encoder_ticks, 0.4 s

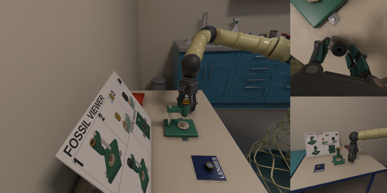R joints 105 42 73 102 -80 -81 -147, 753 -158 35, -1 0 -100, 42 -91 -1, 58. Torso joints 474. Camera 1042 437 456, -11 -87 -49, -99 14 -4
3239,2522,2879,3207,1135,1125,375,58,474

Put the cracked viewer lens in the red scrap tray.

3302,2536,2917,3235,1121,1133,438,58,474
